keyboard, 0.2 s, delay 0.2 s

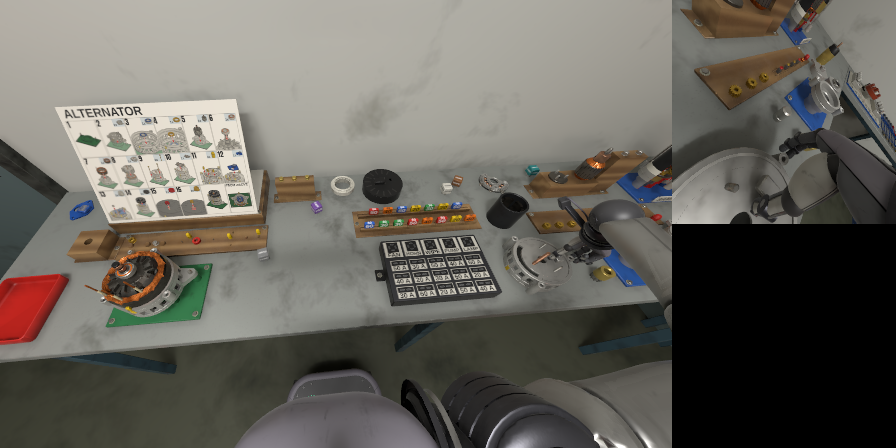R 592 563 297, -20 98 -1, 98 20 5, 62, tips 12 2 105, 20 77 106, 6 76 105, -8 34 56. Base. Head -6 54. Camera 618, 0 81 58, 100 0 0

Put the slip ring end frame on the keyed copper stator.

> x10 thumb 1 5 -1 index 0 -4 0 middle 0 -1 0
